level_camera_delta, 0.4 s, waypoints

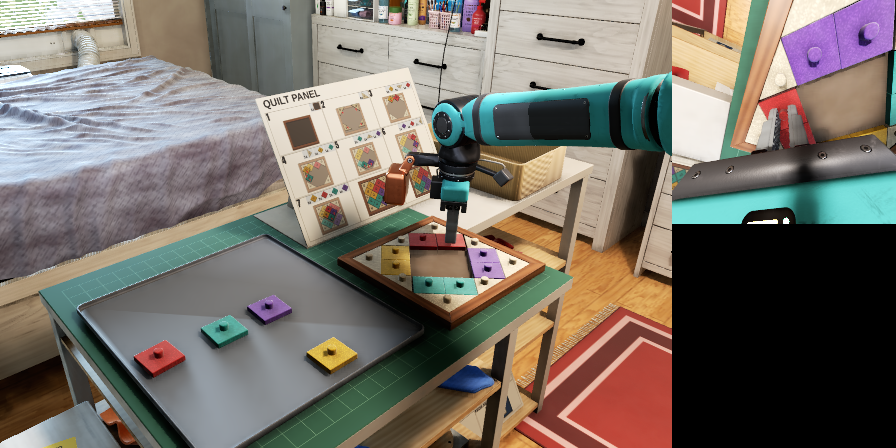R 216 523 987, 0 100 0, -22 0 -97, 13. Camera 1411, 0 45 89, 100 1 0

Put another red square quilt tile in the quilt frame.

R500500500500500500520
